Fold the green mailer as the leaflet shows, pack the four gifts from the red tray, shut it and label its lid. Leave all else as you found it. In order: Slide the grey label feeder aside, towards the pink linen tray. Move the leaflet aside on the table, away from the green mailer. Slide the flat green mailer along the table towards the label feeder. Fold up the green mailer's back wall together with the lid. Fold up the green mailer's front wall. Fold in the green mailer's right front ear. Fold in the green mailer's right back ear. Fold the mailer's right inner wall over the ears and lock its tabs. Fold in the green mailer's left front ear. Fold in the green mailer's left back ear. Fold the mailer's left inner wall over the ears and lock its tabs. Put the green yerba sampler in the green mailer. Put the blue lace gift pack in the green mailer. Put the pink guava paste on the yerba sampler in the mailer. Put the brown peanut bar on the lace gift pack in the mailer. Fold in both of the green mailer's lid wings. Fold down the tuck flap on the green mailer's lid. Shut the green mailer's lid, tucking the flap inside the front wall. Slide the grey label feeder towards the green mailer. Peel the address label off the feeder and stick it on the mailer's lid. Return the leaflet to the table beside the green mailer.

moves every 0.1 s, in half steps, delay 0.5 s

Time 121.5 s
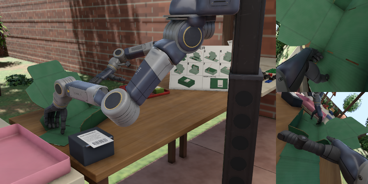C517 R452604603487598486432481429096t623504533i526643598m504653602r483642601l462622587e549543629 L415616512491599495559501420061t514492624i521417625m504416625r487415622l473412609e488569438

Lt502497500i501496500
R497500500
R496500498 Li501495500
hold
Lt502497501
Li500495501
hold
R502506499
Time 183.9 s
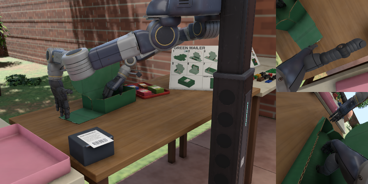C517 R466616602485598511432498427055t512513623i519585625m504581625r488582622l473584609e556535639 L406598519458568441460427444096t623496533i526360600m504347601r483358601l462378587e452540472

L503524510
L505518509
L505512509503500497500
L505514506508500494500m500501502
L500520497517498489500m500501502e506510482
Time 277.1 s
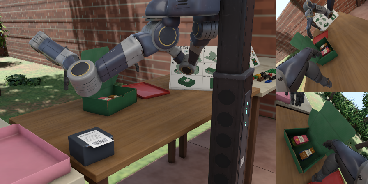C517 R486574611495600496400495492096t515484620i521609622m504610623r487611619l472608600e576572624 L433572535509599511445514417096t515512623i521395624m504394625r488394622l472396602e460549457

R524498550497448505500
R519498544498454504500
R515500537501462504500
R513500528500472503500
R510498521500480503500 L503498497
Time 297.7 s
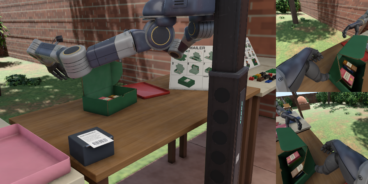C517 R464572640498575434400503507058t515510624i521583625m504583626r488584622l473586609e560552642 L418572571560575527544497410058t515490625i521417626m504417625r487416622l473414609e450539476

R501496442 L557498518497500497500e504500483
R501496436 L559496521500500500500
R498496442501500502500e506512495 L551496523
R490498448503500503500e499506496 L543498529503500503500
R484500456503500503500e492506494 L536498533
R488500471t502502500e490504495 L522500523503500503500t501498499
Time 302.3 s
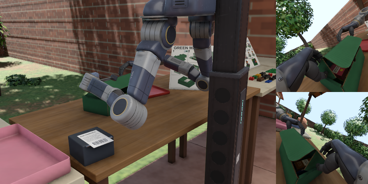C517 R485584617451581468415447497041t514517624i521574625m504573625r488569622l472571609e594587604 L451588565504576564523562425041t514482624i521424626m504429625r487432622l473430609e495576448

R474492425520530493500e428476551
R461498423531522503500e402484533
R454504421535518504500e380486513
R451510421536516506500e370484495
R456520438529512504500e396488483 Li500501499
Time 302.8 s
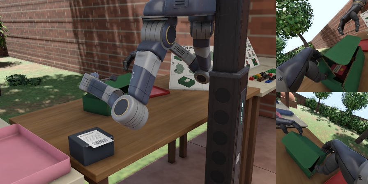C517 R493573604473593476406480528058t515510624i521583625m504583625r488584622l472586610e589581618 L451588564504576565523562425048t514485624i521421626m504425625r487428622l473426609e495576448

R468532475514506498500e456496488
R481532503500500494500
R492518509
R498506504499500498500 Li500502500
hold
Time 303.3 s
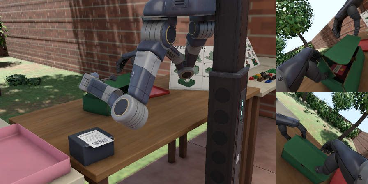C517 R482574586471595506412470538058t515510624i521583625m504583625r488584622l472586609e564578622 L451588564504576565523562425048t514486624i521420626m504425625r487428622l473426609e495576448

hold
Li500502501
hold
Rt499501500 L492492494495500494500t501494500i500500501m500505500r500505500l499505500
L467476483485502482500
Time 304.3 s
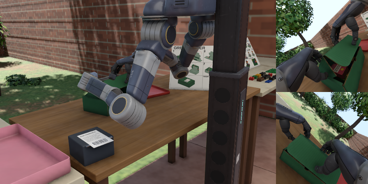C517 R477580584473596512412471539058t515510624i521583625m504583625r488584622l472586609e559577620 L448586562509579560526557422042t514482624i521421626m504428625r487431622l472429609e489572446

L439498552454516507500t500496500r500505500l500505500e422416621
L453506568465512508500t500496500m500505500r500506500l500504500e447440626
Ri500499500m500499499 L488526591484506506500t500496500m500505500r500506500l500505500e473478617
Rt500505499i499496500m500497499 L520546601t500496500m500505500r500506500l500505500
Rt501510499i499494500m500496499 L535558594t500496500m500505500r500505500l500505500
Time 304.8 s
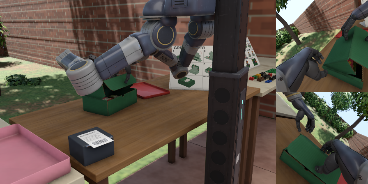C517 R477580584473596512412471539059t515510625i521583625m504584626r488584622l472586609e559577620 L433585568520596519517515403034t515476624i521420625m504434625r487439622l473437609e455543462

Rt501508499m500498500r500494500l500494500 L539560574t500496500m500505500l500505500
Ri500494499m500497500r500490500l500490500 L537560547t500496500m500505500l500503500e509524545
R500504500501500502500t500503500i500493500m500497501r500490499l500490500 L536550524t500496500m500505500e507518523
R494512505502500506500t500501500i500494500m500497500 L536530509t500496500m500505500e504514507
R486518509502500506500t499500500i500496500r500497500 L530514501t500496500m500503500e501510502
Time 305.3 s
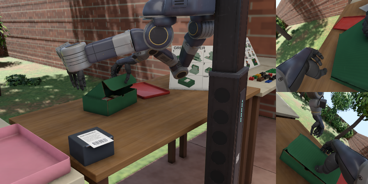C517 R477580584473596512412471539054t515513625i521582625m504582625r488584622l472586609e559577620 L430594591518598502511500401024t515470624i521420625m504442625r487447622l472444609e448538492

R482520513t499499500i500499500 L517506499500500500500t500496500e502506499
R479520515500500497500 Lt502497501
R480522514498500494500i500501500 Lt503497501
R489522509499500498500t500501500 Lt503496500
R504524502505500512500t500501500 Lt503493498i500505500m500502499r500492500l500492500
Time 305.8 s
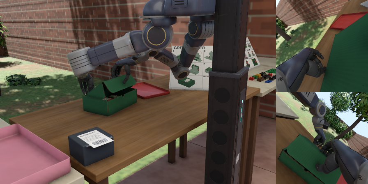C517 R475582585471595513413468538047t516515624i521577625m504578625r488574621l472575610e561578620 L438604598517599502511500401013t513463624i521420625m504449625r487449622l472447609e450542497

R513524497510500521500 Lt504483493i499511499m500506497r500493500l500493500
R515524493510500521500 Lt505473485i499517497m501509495
R512518492507500515500 Lt504474485i499515497m501509495r500499500
R506510495 Lt501486492i500509498m501505497
R503506497500500503500 Lt497519509i501497502m499494503r500503500l500502500
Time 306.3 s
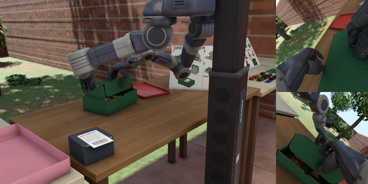C517 R472587587472595513413469538051t516512624i521578625m504578625r488573622l472575610e562578620 L439605598518598502511500401009t513458624i521420625m504449626r487449622l472447609e450543497

Rt499502500 Lt497518510i501500502r500506500l500505500
Lt497516508i500501501
Lt498508503i500504500r500504500l500505500
Li500505500
R505502496498500494500t500501500i500499500m500500501 Li500505500
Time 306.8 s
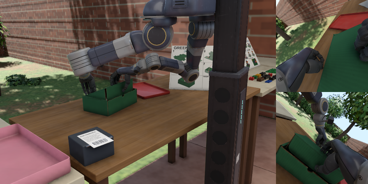C517 R474591586460590518418456536053t516511624i521579625m504579625r488574622l472575610e572582617 L440605598518598502511500401000t518439615i521432624m505456622r487442622l473440609e450543497

R514504491494500487500t500501500i500499500m500500501r500499500 Li500505500
R518506487490500479500t500499500i500501500m500501500r500501500l500502500 Li500505500
R520508486488500473500t500498500i500503500m500501499r500503500l500503500 Li500505500
R517512486490498472500t500495500i500504500m500502499r500504500l500505500 Li500505500
R515516487491498476500t500493500i500508500m500506499r500510500l500510500e474494501 Li500505500
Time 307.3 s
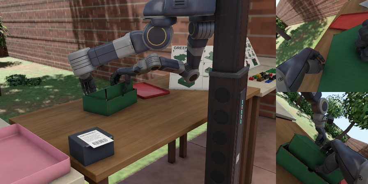C517 R474592586461590518417457537054t516510625i521580625m504579625r488574622l472575610e572583617 L439605598518598502511500401000t516455624i521436625m504451624r487449622l472447609e450543497

R512518492492500481500i500509500m500507500r500514500l501511500 Li500505500
R509520495491500484500i500506500m501506500 Li500506500
R506518495495500488500t499499500i500502500r500507499l501504499 Li500504500
R503510497498500494500i500499500l500503499 Lt500497499i500503499m500501500
R502504499l499504499 Lt500496499
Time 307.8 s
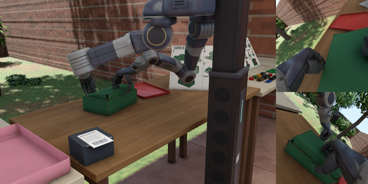C517 R479595583481598509410479539065t516506625i521585625m504587625r488579622l472581610e567583615 L439605598518598502511500401000t516456624i521443626m504450625r487449622l472447609e450543497

hold
Rm501499501
Li499503499
Rm501498501
hold
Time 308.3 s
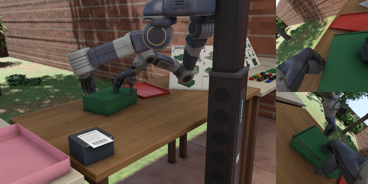C517 R481598582490599504409489540073t515503625i521590625m504593625r488591621l473591608e565583615 L439605598518598502511500401000t515456624i522445626m504450625r487449622l472447609e450543497

hold
Rm500497500
hold
hold
Rm500497501
Rm500496501
hold
hold
Rm501496500
Rm501495500
Rm501495499
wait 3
Rm500498500
hold
Rm499499501
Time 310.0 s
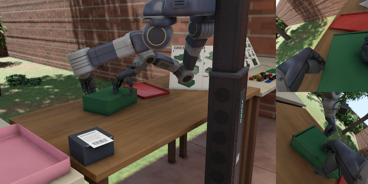C517 R480598582490599504409489540071t515503625i521590625m504589625r488591621l472592608e565583615 L439605598518598502511500401000t515456624i521445626m504450625r487449622l472447609e450543497

hold
hold
Rm499500500
hold
hold
Rm500501500
hold
hold
Rm500501501
hold
Rm500502501
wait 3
Rm499503500
hold
hold
Rm500502500
hold
hold
Rm500501500
R503490497t500507500i500493500m500493500r500492500l500493501 L502482499t500501500i500499500m500496501r500497501l499497501
R509472495t500511500i500488500m500488500r500488500l500488501 L498450501t499521503i501481503m499479504r499483504l496480503
R512456492t500511500i500488500m500488500r500488500l500489500 L499426493498502501500t500541502i501461501m499454503r499460503l497459498
R510456494t500510500i500488500m500488500r500488500 L504422471498506501500t500552498i500456498m501454500r499450498l500457493
R508466494t500510500i500495500m500495500r500495500l500494499 L508440438500512503500t501540496i499467496r501462496e492474444
R505482496i500495500m500495500r500495500 L512472406500520503500t500522496i499483496m501483496l502485493e500492416
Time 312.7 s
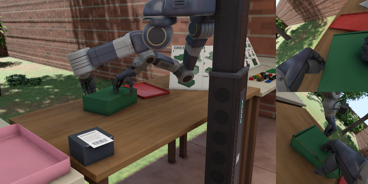C517 R481598582490599504409489540072t515503625i521590625m504591625r488591621l472592608e565583615 L439605598518598502511500401000t515456624i521445626m504450625r487449622l472447609e450542497

R503494497t500503500m500496500r500497500l500496500 L517494384500524503500r501494498l502494497e510508403
Rt500501500m500499500 L520500378500526503500m500495499e518514401
Rt501508498i500494499m500497499r500499500 L520500378498528501500e527514404
Rt500501500i500499500m500499500 L522500380498528501500e532512410
L522500380500526503500e539510412
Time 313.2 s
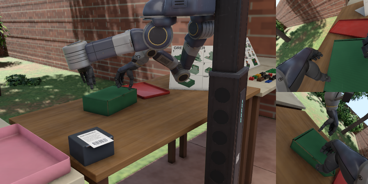C517 R482588580490599504409489540041t515519625i521574626m504575625r488575621l473577609e559580616 L440588589515599501504500400094t515508624i521398625m504400627r487396623l471400605e448535484

L522500380500526503500e546508414
L522500380497526503500e549504422
Ri500501500 L522500380497526503500e552502428
L522500380498528504500e557500431
L522500380500528503500e559496437
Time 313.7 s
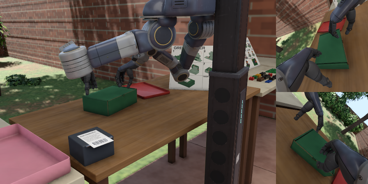C517 R482588580490599504409489540030t515525624i521569625m504572625r488572621l473574609e559580616 L444588559512599497482500402096t515512623i521394624m504394625r487393621l472396602e453538462

L522500380498526501500e562492440
L523500378497526503500e564492446
L523500378497526503500e565488450
L524500380498526504500e566488457
L523500381500526503500e567488462
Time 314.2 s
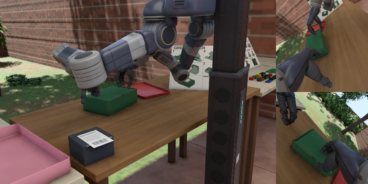C517 R482588580490599504409489540034t515522625i521572625m504572625r488572621l473574609e559580616 L449588523507600494457498410096t515512623i521394624m504394625r487393621l472396602e472539436

L521498383498524501500e562484468
L519500398497520503500e550478476
L514500430498516501500e531464481
L509500455498510501500e515456487
L507498462498508501500e512454490
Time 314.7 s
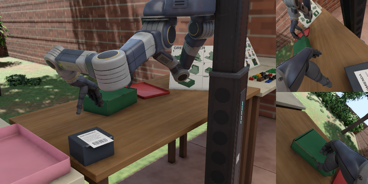C517 R482588580490599504409489540034t515522625i521572625m504572625r488572621l473574609e559580616 L455588490502600493436495423096t515512623i521394624m504394625r487393621l472396602e491536422

L507498462498508501500e508456494
L510500463498508501500e509458495
L510498471e506466498
L504498483500502500500e506484498
Le499494498
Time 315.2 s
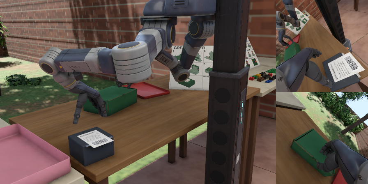C517 R482588580490599504409489540034t515522625i521572625m504572625r488572621l473574609e559580616 L458588469499600492426494433096t515512623i521394624m504394625r487393621l472396602e500527417

hold
hold
L503498500
R503498500
hold
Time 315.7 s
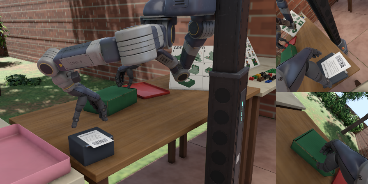C517 R482588580490599504409489540034t515522625i521572625m504572625r488572621l473574609e559580616 L460588461498600492423493437096t515512623i521394624m504394625r487393621l472396602e502520416

hold
L503498503
hold
hold
hold
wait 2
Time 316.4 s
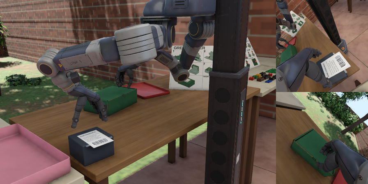C517 R482588580490599504409489540034t515522625i521572625m504572625r488572621l473574609e559581616 L459588461498600491423493437096t515512623i521394624m504394625r487393621l472396602e502519416

Lt500501499i500498499m500499499
Lt500508497i500490496m500494497r500497499l499499499
Lt499516491i500482489m500489493r500490495l499494496
Lt500520487i500481487m500481487r500484490l498486490
Lt501517487i500486489m500482486r500483488l498483486
Lt499509491i500491491l498484485
Lt500504495m500494495r500493494
Lr500494495l499494493
Lt500499501i500502502m500501502r500501500l501501502
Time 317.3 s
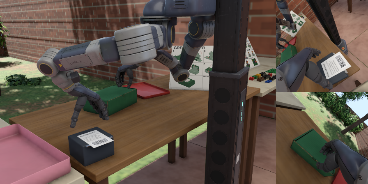C517 R482588580490599504409489540034t515522625i521572625m504572625r488572621l473574609e559581616 L460588461498600491423493437096t515520620i521385620m504389622r487390620l472396602e502519416

L506516495t500496504i500505504m500505504r500504504l501504504
L508538488t500496504i500505504m500505504
L508546488500498500500t500495505i500505504m500505504
L505538493t500497502i500501501m500501500
L504532499t500501499m500500501l499498498
